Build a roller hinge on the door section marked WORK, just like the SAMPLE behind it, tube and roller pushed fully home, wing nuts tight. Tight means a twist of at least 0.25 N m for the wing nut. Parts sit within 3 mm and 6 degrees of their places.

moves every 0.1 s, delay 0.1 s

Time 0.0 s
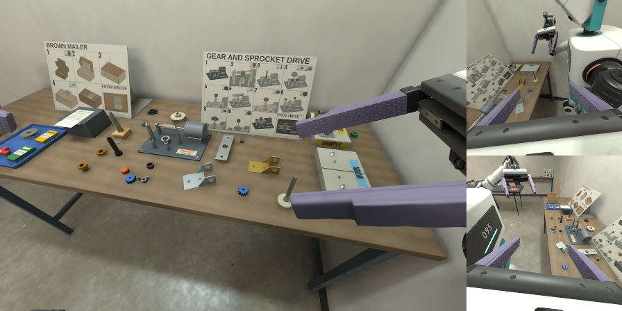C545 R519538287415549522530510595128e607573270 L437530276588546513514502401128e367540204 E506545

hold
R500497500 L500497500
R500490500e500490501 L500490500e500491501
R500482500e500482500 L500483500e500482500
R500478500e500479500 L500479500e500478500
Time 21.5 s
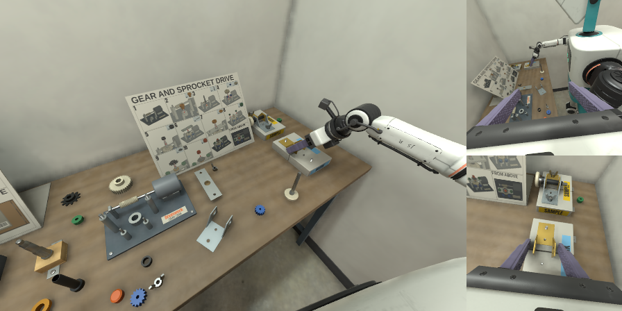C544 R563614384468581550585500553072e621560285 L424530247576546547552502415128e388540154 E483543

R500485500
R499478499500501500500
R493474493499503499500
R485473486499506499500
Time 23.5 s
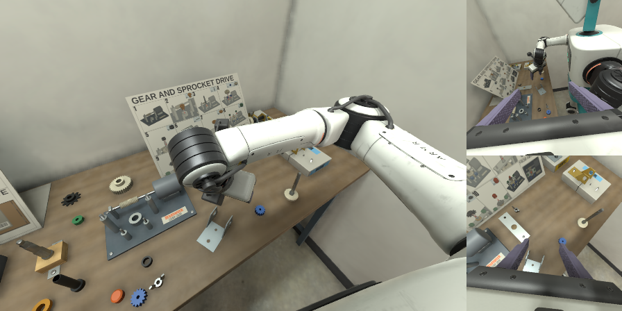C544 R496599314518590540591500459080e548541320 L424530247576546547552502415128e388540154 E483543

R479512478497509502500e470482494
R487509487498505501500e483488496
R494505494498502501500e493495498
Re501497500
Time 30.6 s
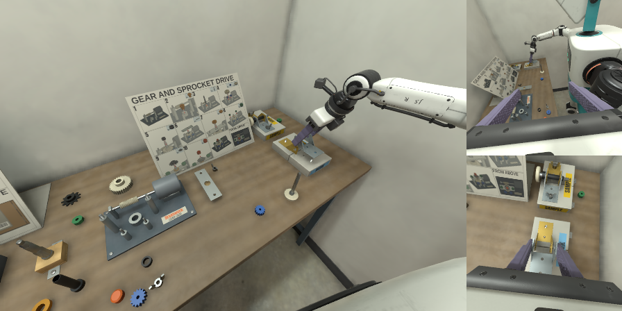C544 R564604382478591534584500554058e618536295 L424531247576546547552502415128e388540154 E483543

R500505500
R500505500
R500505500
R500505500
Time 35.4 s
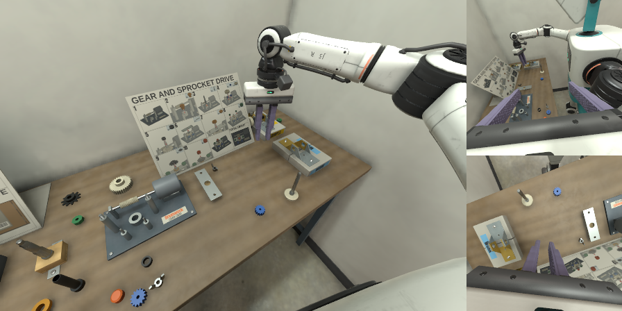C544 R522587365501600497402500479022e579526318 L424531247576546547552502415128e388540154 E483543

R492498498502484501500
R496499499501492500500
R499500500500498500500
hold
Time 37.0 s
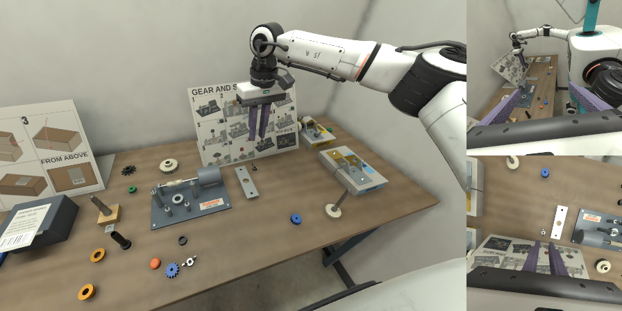C544 R519587364501600499406500465022e578526318 L424531247576545547552502415128e389540154 E483543

hold
hold
hold
R500508500
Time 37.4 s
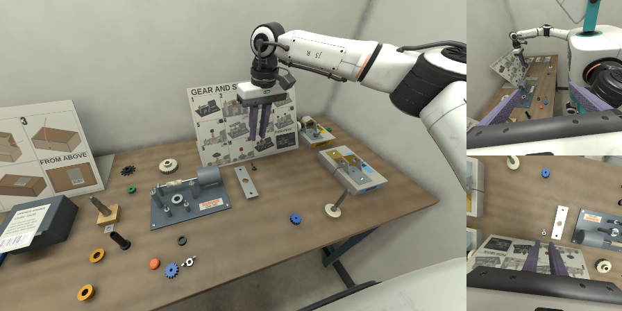C544 R519587364500600500406500465022e578526318 L424531247576545547552502415128e388540154 E483543

R500517500
R499525500
R499529500
R499526500
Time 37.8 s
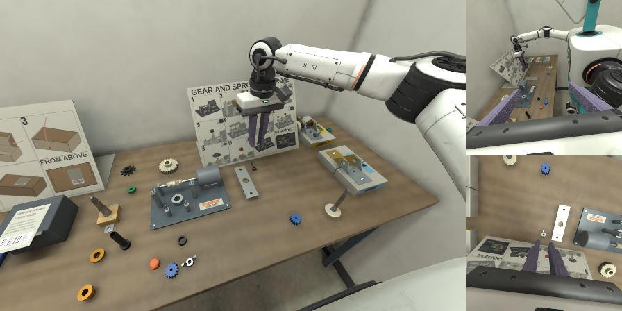C544 R519597364500600499406500465022e578531319 L424531247576546547552502415128e388540154 E483543

R499518500
R500509500
hold
hold
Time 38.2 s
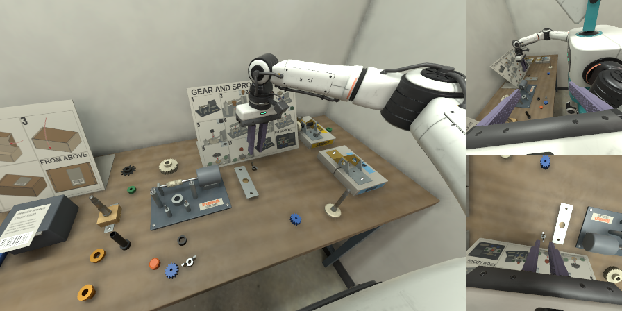C544 R519602364500600500406500465022e578533319 L424531247576546547552502415128e388540154 E483543

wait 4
R500504500500499500500
R500510500500497500500
R501518500500495500500
R502525500500493500500
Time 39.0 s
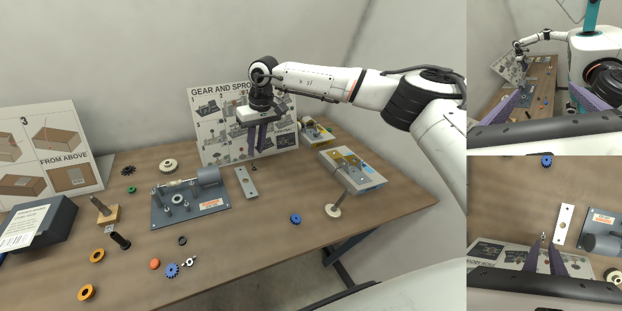C544 R519605364500600500408500462022e578535319 L424531247576545547552502415128e388540154 E483543

R502528501501492501500
R501528501501493501500
R500524500500496500500
R500519500500498500500
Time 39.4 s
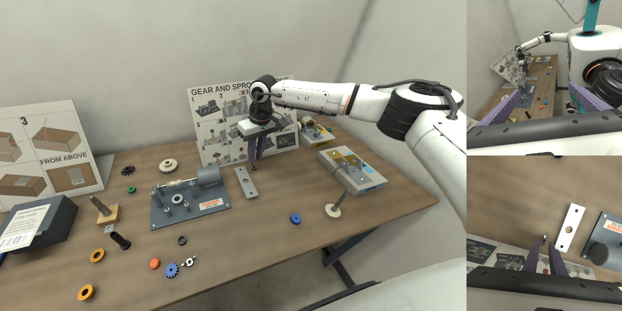C544 R520617364500600500412500452022e579541319 L424531247576546547552502415128e388540154 E483543

R500512500
R500506500
hold
R500501500
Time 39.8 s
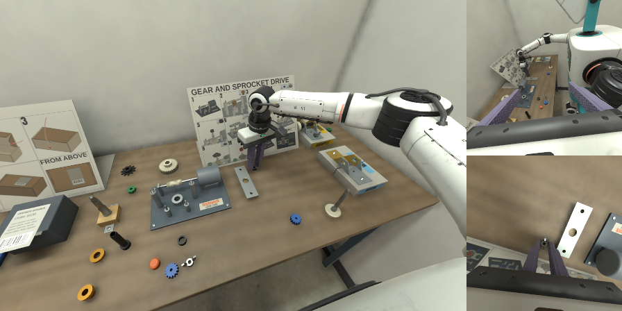C544 R520622364500600500413500451022e578542319 L424531247576546547552502415128e388540154 E483543

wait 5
R500500500500500500478
hold
hold
hold
hold
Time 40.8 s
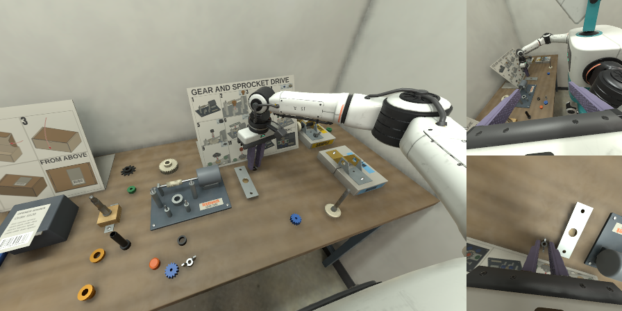C544 R520622364500600500413500451008e578542319 L424531247576545547552502415128e388540154 E483543

hold
hold
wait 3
R500497500
R501492500
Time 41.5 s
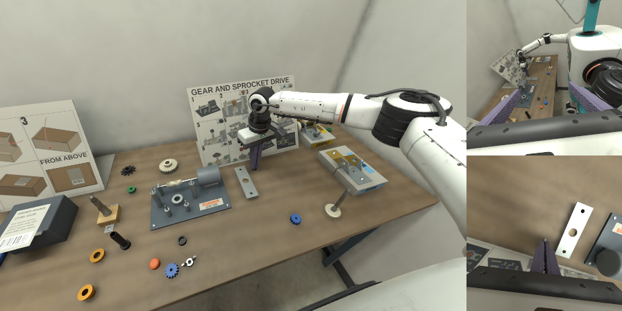C544 R520622364500600500413500451003e579542319 L424531247576546547552502415128e388540154 E483543

R508487501500503500500
R517483502500507500500
R531482505500512500500
R544484507499516500500
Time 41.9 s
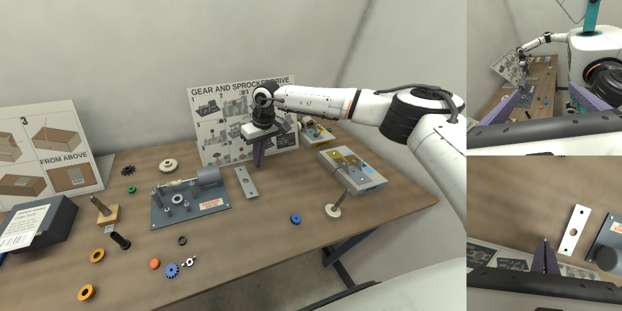C544 R525616365500600501409500458003e585539317 L424531247576545547552502415128e388540154 E483543

R553487509499520500500
R559489509500522499500e531493485
R560490509500522499500e531491482
R560490509500523500500
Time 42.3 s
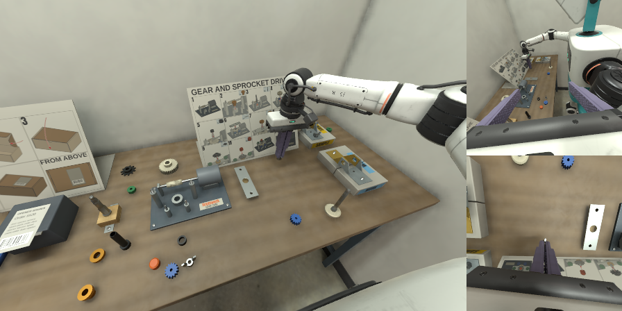C544 R549610369500600500401500488003e599536310 L424531247576545547552502415128e388540154 E483543

R561490509500523500500
R560490509500522499500
R560491509500522499500
R558492510500522499500
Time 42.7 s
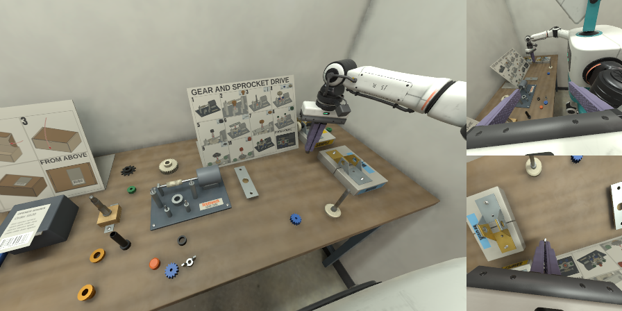C544 R576605373499600500403499523003e608535304 L424531247576545547552502415128e388540154 E483543

R551496508500519499500
R540501506500515499500
R526504504501510499500
R514505503501505499500
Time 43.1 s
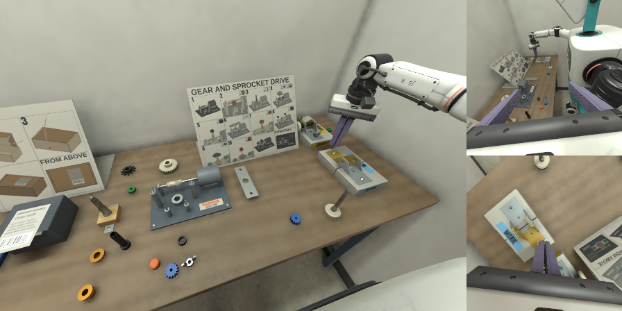C544 R597604376500600500413500548003e610536302 L424531247576545547552502415128e388540154 E483543

R506503501500502500500
R501501500500501500500
hold
hold
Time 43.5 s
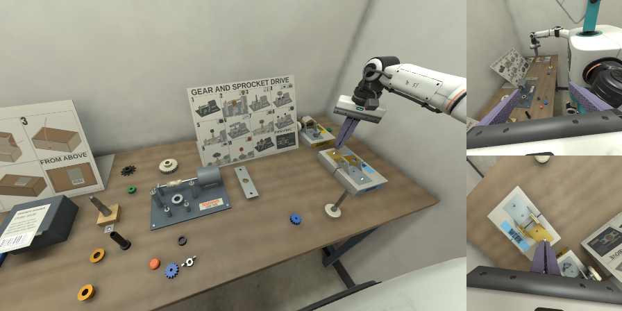C544 R599606377500600500414500552003e610536302 L424531247576546547552502415128e388540154 E483543

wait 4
R500501500
R500503501
R500505501
R500505500
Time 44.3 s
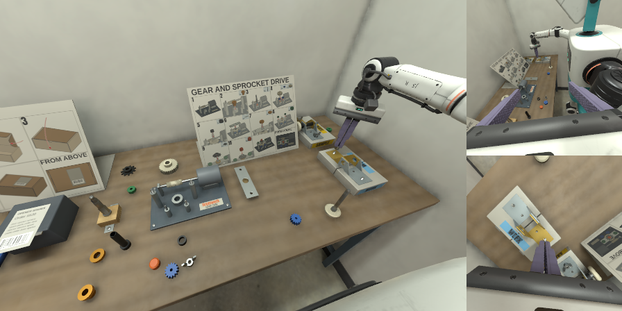C544 R599606377500600500414500551003e610537303 L424531247576546547552502415128e388540154 E483543

R500505500
R500505500
R500505500
R500504500
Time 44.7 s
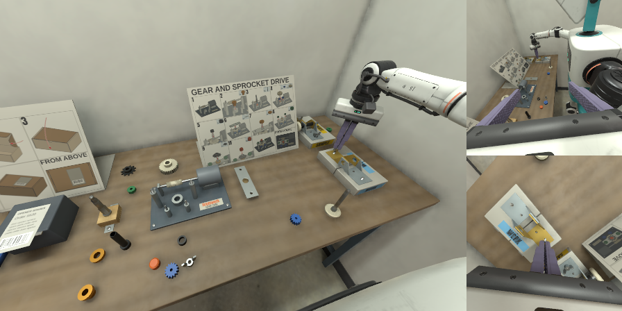C544 R599609377500600500414500551003e610537303 L424531247576546547552502415128e388540154 E483543

R500504500
R500504500
R500504500
R500504500
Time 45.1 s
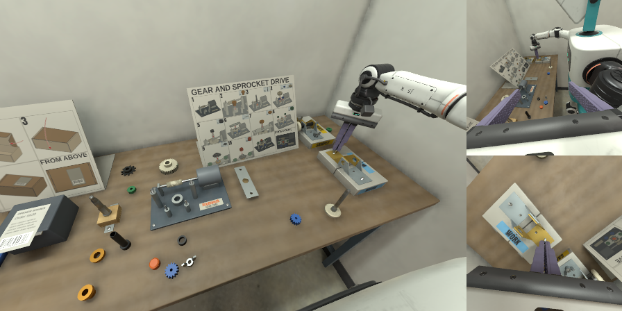C544 R600611377500600501414500551003e610538303 L424531247576546547552502415128e388540154 E483543

R500503500
hold
hold
R500501500500522500500
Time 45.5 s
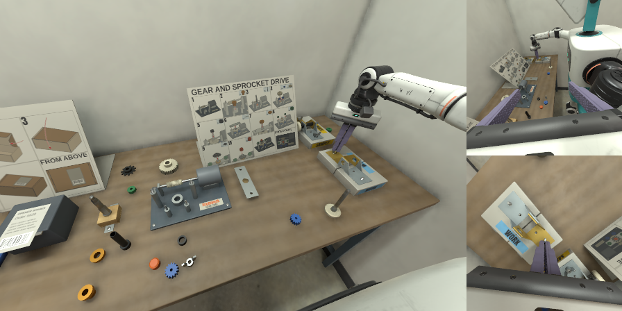C544 R600611377500600501414500551003e610538303 L424531247576545547552502415128e388540154 E483543

R500501500500545500500
R500501499500552500500
R499501500500552500500e500497501
R499501500500552500500
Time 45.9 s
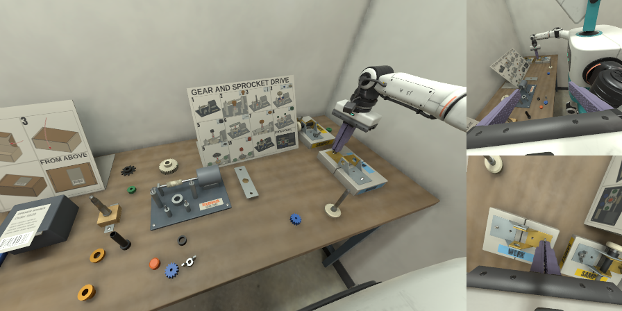C544 R600612377500600500472500596003e610538303 L424531247576545547552502415128e388540154 E483543

R499501500500552500500
R499501500500552500500
R499501500500553500500
R499501501500553500500
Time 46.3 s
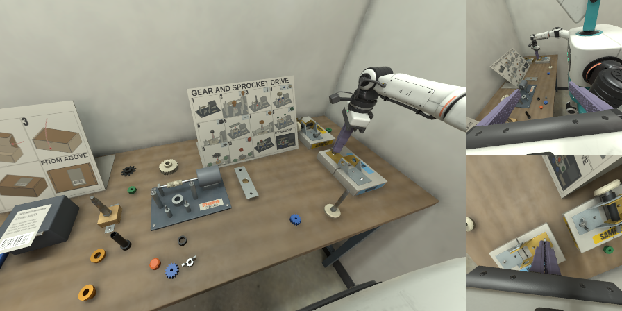C544 R600612377500600500550500587003e610538303 L424531247576545547552502415128e388541154 E483543

R499501501500552499500
R499502501500552499500e499497501 Le500500499
R499502501500552500500
R499502502500552500500
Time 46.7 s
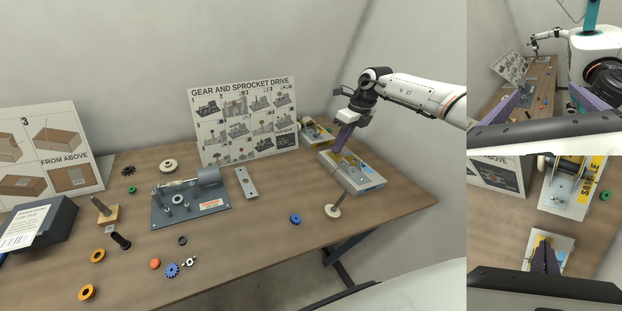C544 R600612377500600500597500524003e610537303 L424531247576545547552502415128e389540154 E483543

R499502502500553499500
R500502502500553499500
R500502502500552500500
R500502502500552500500
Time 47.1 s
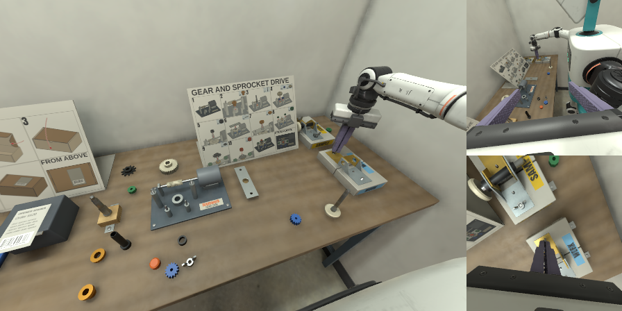C544 R599612377500600499584500446003e610538303 L424531247576545547552502415128e389540154 E483543

R500502502500553500500
R500502502500553499500e499497500 Le500500499
R501502502500552499500
R501502502500552500500
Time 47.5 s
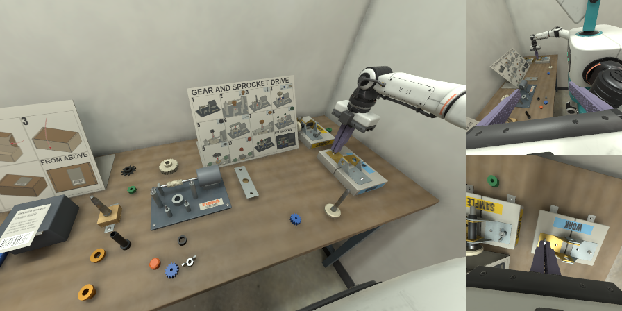C544 R599611377499600500509500400003e609537303 L424531247576545547552502415128e389540154 E483543

R501502501500553499500
R501502501500553499500
R501502501500549499540
R501502501500531499540
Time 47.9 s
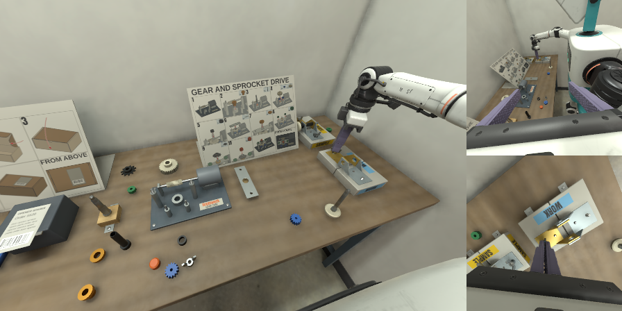C544 R599611377499600500439500421004e610537303 L424531247576545547552502415128e389540154 E483543

R501502500500513500540
R501501500500504500533
hold
hold
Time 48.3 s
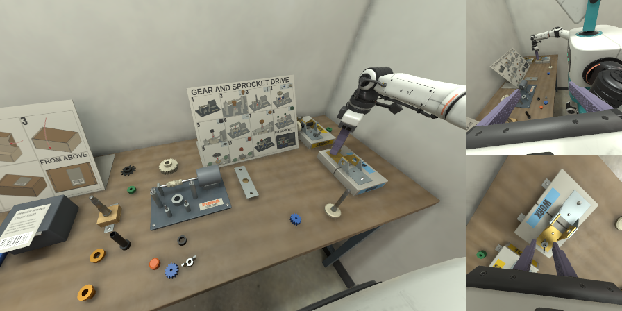C544 R599612377499600500434500425043e610537303 L424531247576546547552502415128e388540153 E483543

hold
hold
hold
R500499500500476500500
R500499500500452500500
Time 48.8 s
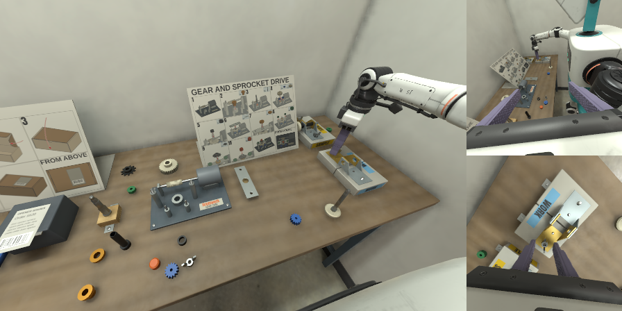C544 R599612377499600500446500416046e610537303 L424531247576545547552502415128e389540153 E483543

R500500499500446500500e499498500
R500500499500445500500
R500499500500445500500
R500500500500445500500
